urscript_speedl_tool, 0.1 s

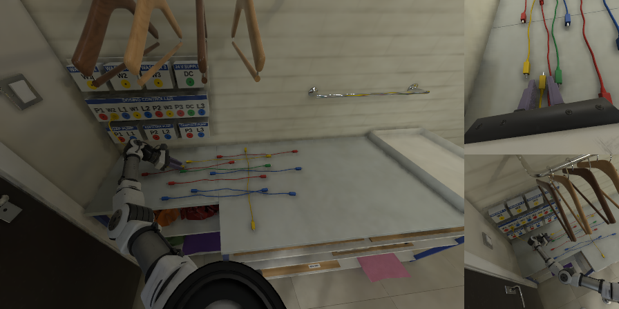R -278 589 571, 68 70 20, 28 1 -96, 23. Base. Camera 608, 0 67 75, 100 0 0

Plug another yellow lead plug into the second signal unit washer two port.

speedl(in_tool([-0.002, -0.011, -0.001, -0.07, 0.03, 0.05]), a=5)
rq_move(220)
set_base([0.000, 0.000, 0.00])
